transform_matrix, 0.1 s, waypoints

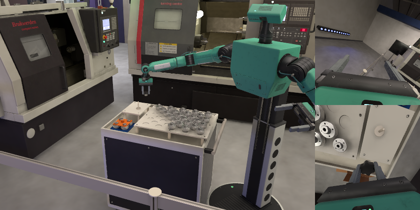R 366 -838 189, 0 -1 -100, 87 -49 0, 39. L 488 451 501, 90 -43 -7, -39 -87 31, 110. Base. Camera 1451 994 973, -51 -77 -39, -84 55 0
right matrix: 0.490 0.872 -0.004 0.366 0.872 -0.490 -0.008 -0.838 -0.009 0.001 -1.000 0.189; gripper: 0.039
left matrix: 0.195 -0.388 0.901 0.488 0.250 -0.868 -0.429 0.451 0.948 0.309 -0.072 0.501; gripper: 0.110
base: 0.000 0.000 0.000

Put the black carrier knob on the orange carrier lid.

right matrix: 0.417 0.909 -0.002 0.392 0.909 -0.417 -0.006 -0.827 -0.006 0.001 -1.000 0.198; gripper: 0.029
left matrix: 0.194 -0.389 0.900 0.487 0.251 -0.868 -0.429 0.452 0.948 0.309 -0.070 0.501
